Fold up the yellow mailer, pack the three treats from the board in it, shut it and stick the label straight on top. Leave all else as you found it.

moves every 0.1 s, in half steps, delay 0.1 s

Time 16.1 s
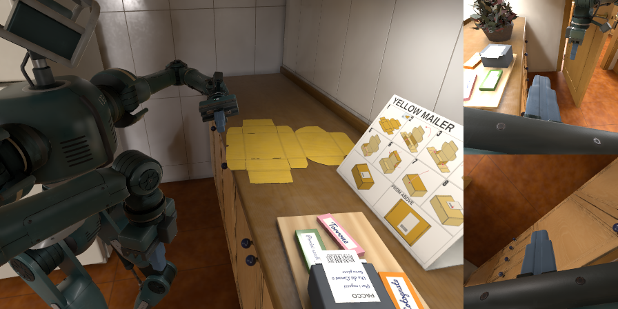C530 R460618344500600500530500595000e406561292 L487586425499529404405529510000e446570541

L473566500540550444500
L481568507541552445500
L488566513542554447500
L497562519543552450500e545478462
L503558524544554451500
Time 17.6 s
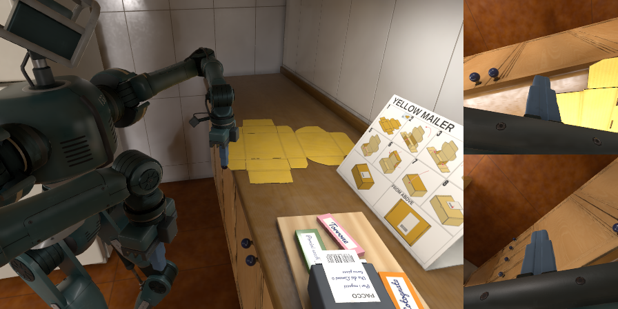C530 R460618344500600500530500595000e406561292 L491618441500600500530500595000e474555514

hold
B500503502
B501507503
B501511505
B502514507
R500500500 L500500500 B502517509
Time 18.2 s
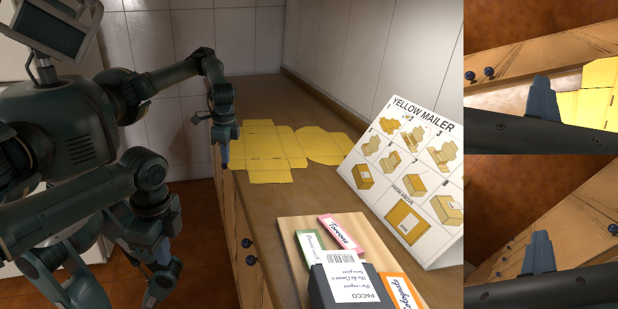C530 R463618348500600500529500596000e408561294 L492618445500600500529500596000e474555517

B502520510
B502523511
B503526512
B503529514
B503531515
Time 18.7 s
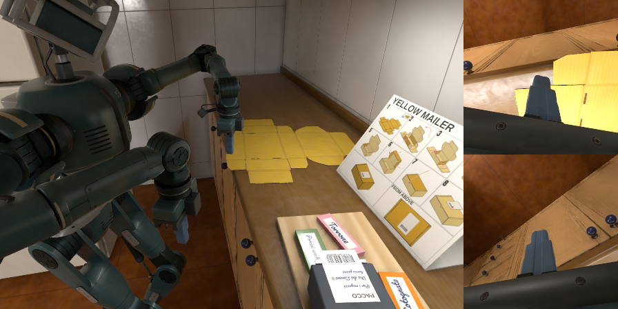C530 R471618365500600500524500597000e420562310 L496618463500600500524500597000e475555535

B503533516
B503534517
B503536518
B504537518
B504538518
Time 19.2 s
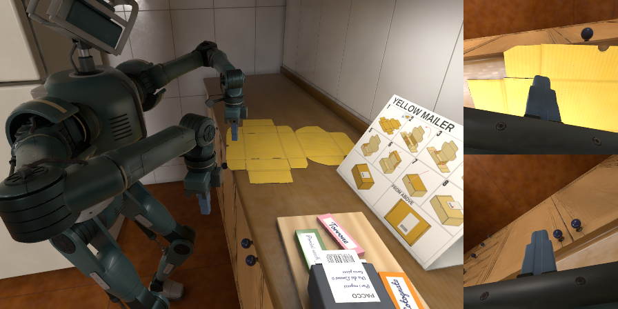C530 R481618386500600500518500598000e432562326 L500618486500600500519500598000e475555554

B504539518
B504539519
B503538519
B503537518
B504537518
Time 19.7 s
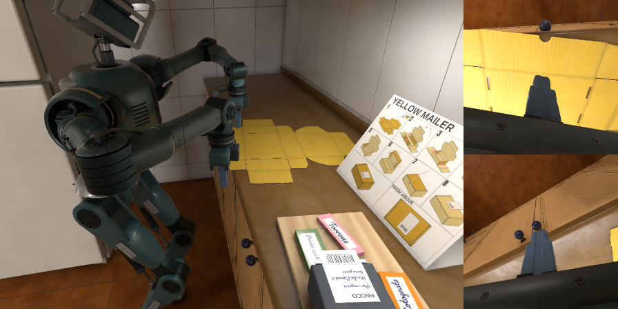C530 R491618413500600500511500599000e447561350 L503618514500600500512500599000e473555580

B504537518
B503535517
B503533516
B503530515
B503528514
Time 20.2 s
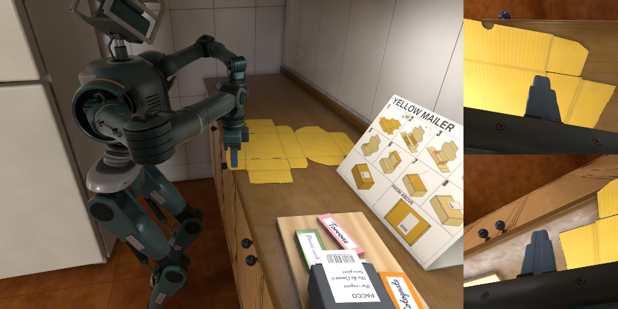C530 R499618440500600500504500600000e460561376 L504618541500600500505500600000e469555608

B503526513
B502523511
B502520510
B502517508
B502514506
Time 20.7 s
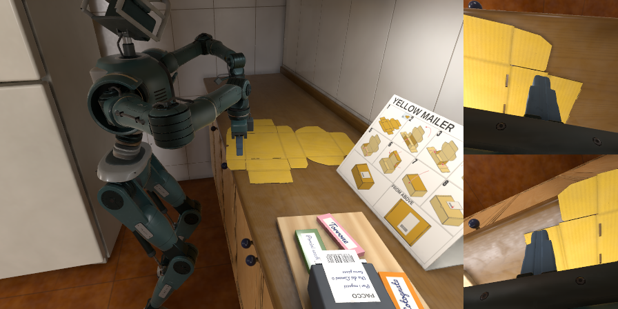C530 R503618457500600500500500600000e467561391 L503618558500600500500500600000e466555623

B501510505
B500507504
hold
hold
hold
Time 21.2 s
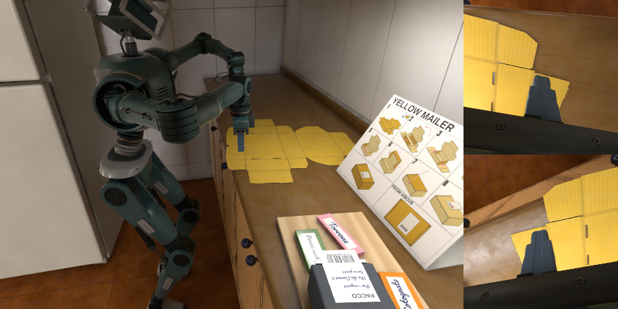C530 R504618461500600500499500600000e469561394 L503618562500600500499500600000e465555627

R499536499 L499536501
R497570500500502500500 L499572504
R497576500 L500580506
R497564500 L500568503500502500500
R497548500 L499552501
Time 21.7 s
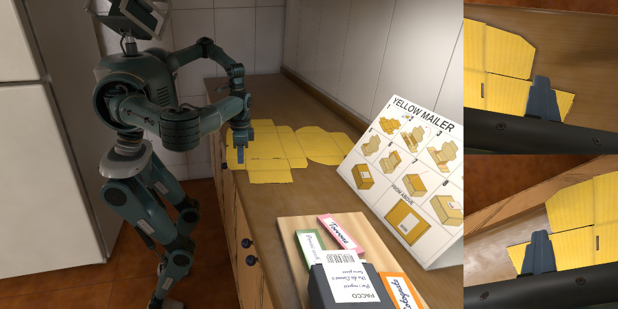C530 R503633461500600500500500600000e469568394 L503634563500600500500500600000e466561627

R497534500 L500536503
R500526500 L501526501
R500520500 L500520500
R500512500 L500512500
hold
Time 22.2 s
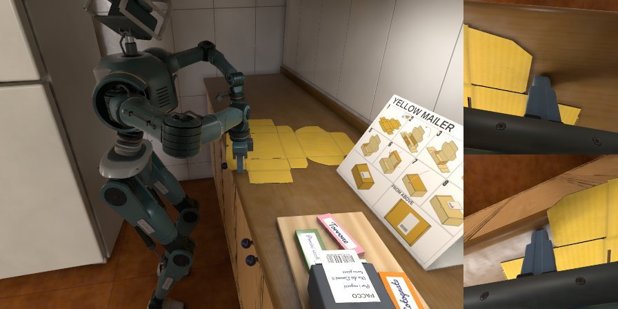C530 R503640461500600500500500600000e470571395 L503640563500600500500500600000e467564626

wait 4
R501498501
hold
hold
hold
R503504500
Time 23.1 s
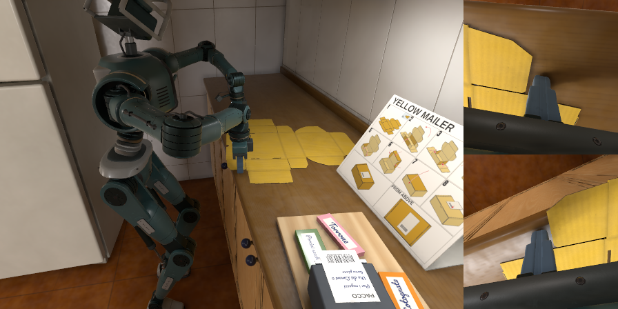C530 R503640461500600500500500600000e470571395 L503640563500600500500500600000e467564626

R503508500
hold
hold
R502504504 L500506497e503494497
R500502508 L500502492
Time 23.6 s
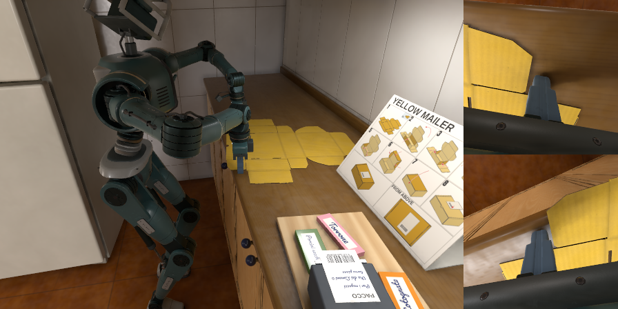C530 R503640461500600500500500600000e470571395 L503640563500600500500500600000e467563626

R501502514 L499502486
R501502514 L501502484
R499502510 L499502489
R500502506
hold
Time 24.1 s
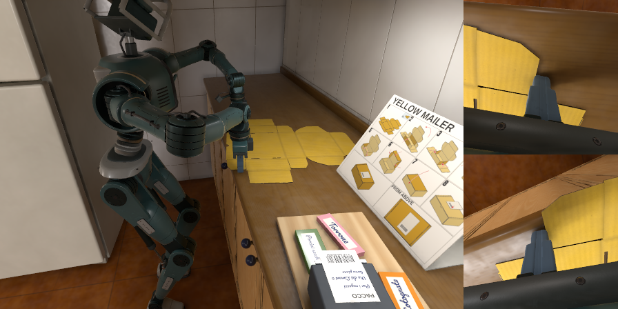C530 R503640463500600499500501600000e471571396 L503640561500600501500499600000e469563625

hold
R500494506e501490501 L501494493e501500499
R500484506 L500486492e499494501
R500476508 L501476490
R501472511 L499470489
R501470514 L501468484
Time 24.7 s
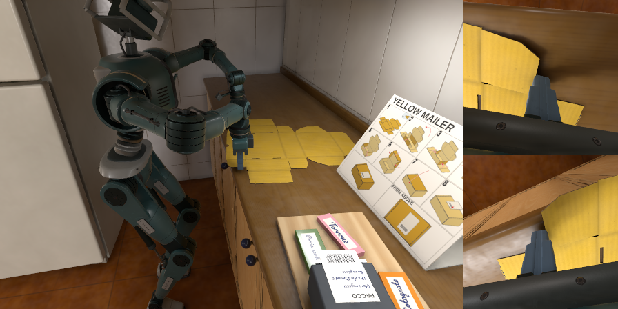C530 R503636463500600499500501600000e472568397 L503635560500600501500499600000e469561624

R501474514 L499472486
R499496501 L500496497
R499522489 L501520511
R499536486 L499534513
R501534493 L500534506
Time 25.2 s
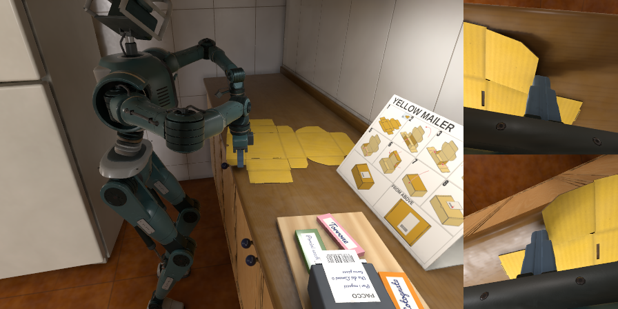C530 R503637462500600500500500600000e471569396 L503636561500600500500500600000e468562625

R501522501 L501522499
R500508508 L501508493
R499496507 L498494493
R499486507 L498486493
R501474511507500501500 L499474489493500499500
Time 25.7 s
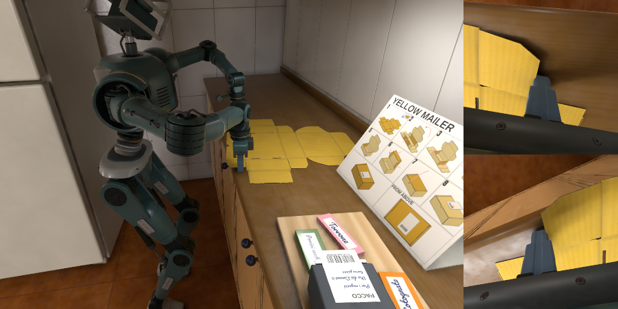C530 R503639463500600500500500600000e471570396 L503638561500600501500499600000e469563625

R501466517514500499500 L500466482484500499500
R500464527528500498500 L500464473473500500500
R500464535538500499500 L500464465462502501500
R500470548544500499500 L499470453455502500500e469512526
R500476557547500499500 L498478442453500501500e477514520
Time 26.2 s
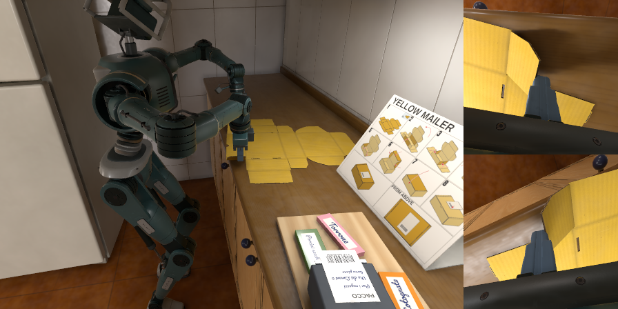C530 R503630470500597525500475597000e466570391 L503629553500597474500526597000e462564630

R503480556541500499500 L498482442460500502500e490512508
R502486555531500498500e500510500 L498484442470500500500
R500496559520500499500e518506513 L500496441479500500500
R500506562513500501500e531510525 L500506438486500501500
R502522558e536514529 L500522443
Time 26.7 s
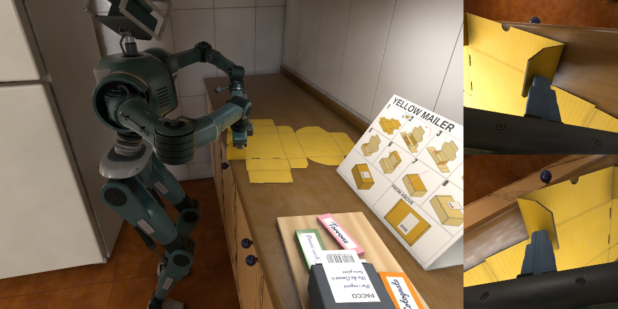C530 R503627486500587549501451587000e468574393 L503627537500587451500549587000e465566628

R501534552503500500500e536514532 L500534449
R502540537 L500540465499500499500
R501538523 L500538476
R501528511 L499528489
R500518506 L500518494
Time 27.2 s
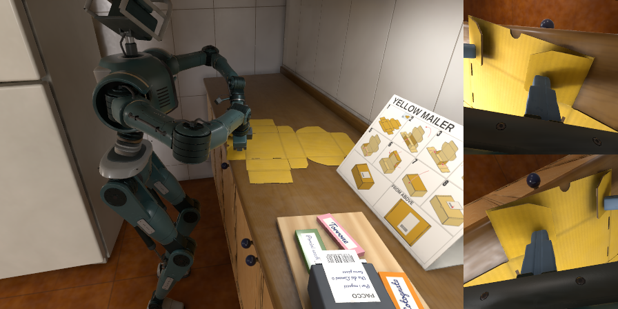C530 R503637495500587550501450587000e474578399 L503636528500587450500550587000e472570622

R500508503 L500510497
R500500500499500499515 L499502501501500501515
R498472487494500500500 L499474513507500501500
R496442469486500498530 L499442528514500496530
R495424458471502482500 L498422541527498482500
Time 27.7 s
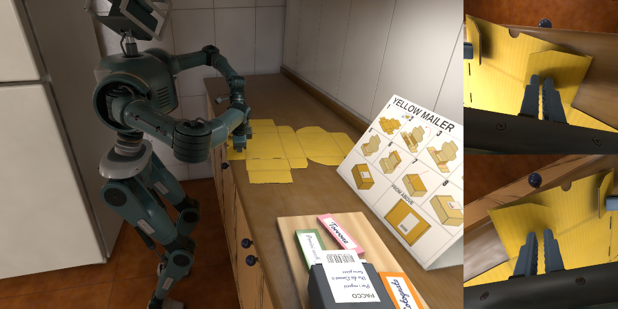C530 R503631492501589546500454589019e473574398 L503630531501589454500546589015e471566623

R490426454456504466519 L493424547544496467522
R465442458450508457500 L467440543550492459500
R443462465450512457500 L444460536547490459500
R456488477461512465500 L460488523536490465500
R487514491473510473496 L489512512526490475497
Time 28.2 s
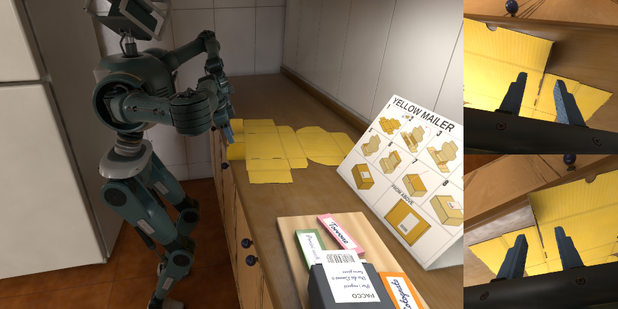C530 R495617482536593506498494600038e477558404 L494617541534594493502506600037e471550619

R510538498e529502537 L510536501514494488500e531496463
R517548502496502496490 L514550496505498497490
R513536504 L511538494
R506522505 L507520495
L504506498
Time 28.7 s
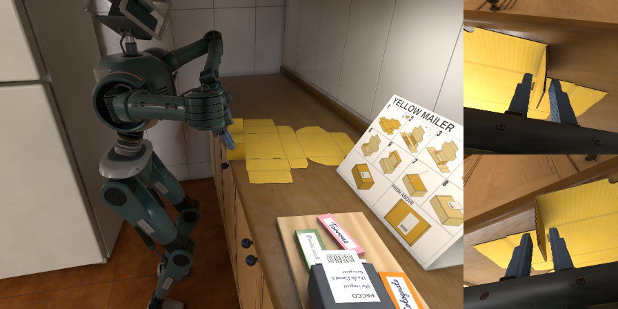C530 R497627483542591500501500600024e482561410 L497626541539592500500500600024e478551612

R501502501 L500502500
hold
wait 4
R497500500
hold
R500500500
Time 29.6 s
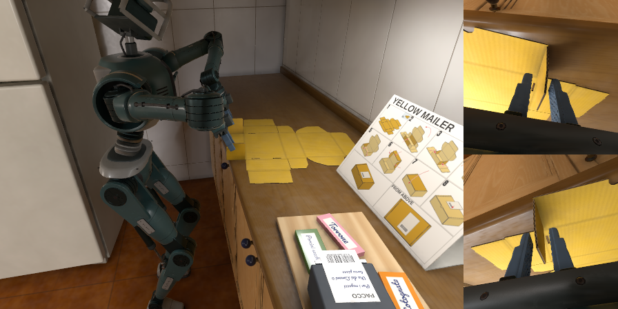C530 R497627483542591500501500600024e482561410 L497626541539592500500500600024e478552612

hold
hold
R500500500500500500497 L500500500500500500497
L500500500500500500497
R500500500500500500497 L500500500500500500497
R500500500500500500497
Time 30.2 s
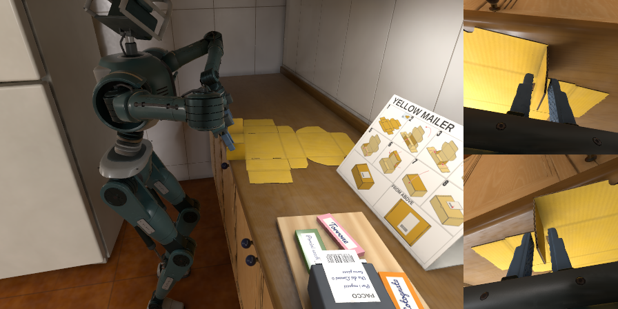C530 R497627483542591500500500600019e482561410 L497626541539592500500500600018e478552612

R500500500500500500497 L500500500500500500497
R500500500500500500497
R500500500500500500497 L500500500500500500497
R500500500500500500497
R500500500500500500497 L500500500500500500497
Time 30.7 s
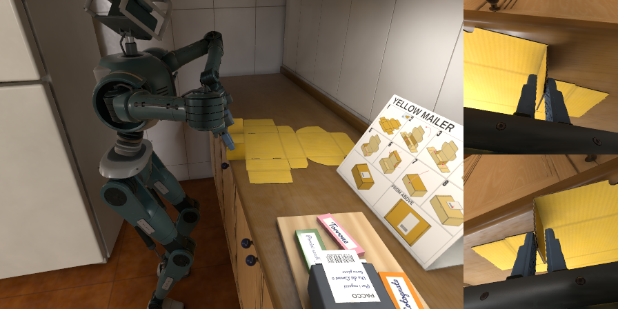C530 R497627483542591500500500600012e482561410 L497626541539592500500500600012e478552612

R500500500500500500497
L500500500500500500497
R500500500500500500497
L500500500500500500497
hold
